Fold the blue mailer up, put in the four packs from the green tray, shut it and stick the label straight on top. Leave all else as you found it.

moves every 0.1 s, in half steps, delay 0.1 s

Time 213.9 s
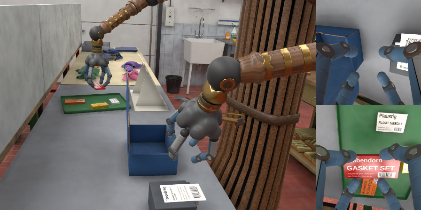C519 R421614662499600500468500405070t500455677i546497677m497544677r456503677e494489714 L528600443479589540572542445064t500542679i542500679m500458678r458500679e642505418

hold
hold
hold
R528494462500492500500
R550490422500482500500
R558488407500478500500
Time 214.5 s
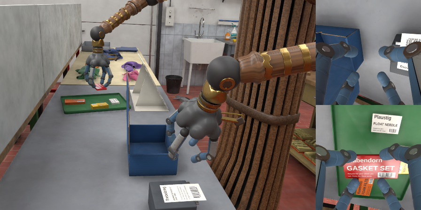C519 R423613659500600500470500404069t500455677i546497677m497544677r456503677e494489714 L528599443479589540572542445064t500542679i542500679m500458678r458500679e642505418

R558488407500480500500e475492477
R560488408500480500500e470490472
R559488410500480500500e470496470
R557488411498480500500e471502468
R559488411499480498500
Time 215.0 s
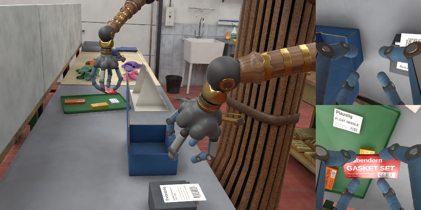C519 R440610631499600500492500400069t500455677i546497677m497544677r456503677e488486708 L528600443479589540572542445064t500542679i542500679m500458678r458500679e642505418

R561490412500480498500
R561490412500480500500
R562492414498480500500e464508452
R564492415499480498500
R566494417500480498500
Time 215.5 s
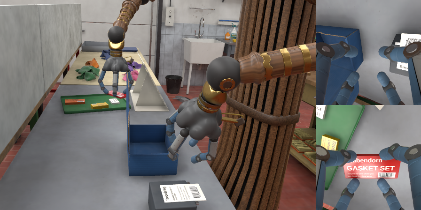C519 R456608606499600500511500401069t500455677i546497677m497544677r456503677e479488698 L528600443479589540572542445064t500542679i542500679m500458678r458500679e642505418

R569496420500480500500
R571496421498478500500e466518436
R573496421498478500500e466516430
R573496421498480500500
R574496424500480500500
